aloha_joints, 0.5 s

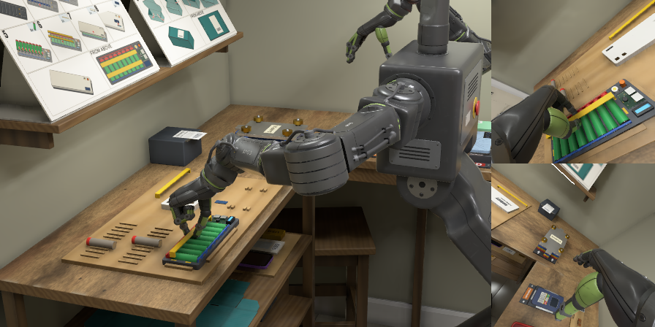R joints -39 76 92 136 98 -103 32, 266 -380 267, 0 0 -100, 100 0 0, 96, tips 15 -12 123, 21 106 124, 4 106 125, -13 107 122, -28 104 102. L joints 100 85 -115 125 47 -53 60, 428 361 45, 4 1 -100, -100 -9 -4, 1, tips 16 -36 124, 16 -58 125, 7 -45 63, -10 -43 56, -22 -42 50. Torso joints 346. Base. Camera -307 1585 721, 41 -84 -35, -90 -43 -3
[1.740, 1.491, -2.001, 2.181, 0.821, -0.926, 1.056, 0.01, 0.016, -0.036, 0.124, 0.016, -0.058, 0.125, 0.007, -0.045, 0.063, -0.010, -0.043, 0.056, -0.022, -0.042, 0.050, -0.689, 1.318, 1.597, 2.374, 1.717, -1.790, 0.566, 1.00, 0.015, -0.012, 0.123, 0.021, 0.106, 0.124, 0.004, 0.106, 0.125, -0.013, 0.107, 0.122, -0.028, 0.104, 0.102, 0.346, 0.000, 0.000, 0.000]

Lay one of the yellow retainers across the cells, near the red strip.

[1.733, 1.487, -2.003, 2.179, 0.812, -0.922, 1.064, 0.00, 0.016, -0.035, 0.124, 0.016, -0.058, 0.125, 0.007, -0.045, 0.063, -0.010, -0.043, 0.056, -0.021, -0.041, 0.051, -0.689, 1.318, 1.597, 2.374, 1.717, -1.790, 0.566, 1.00, 0.015, -0.012, 0.123, 0.021, 0.106, 0.124, 0.004, 0.106, 0.125, -0.013, 0.107, 0.122, -0.028, 0.104, 0.102, 0.346, 0.000, 0.000, 0.000]
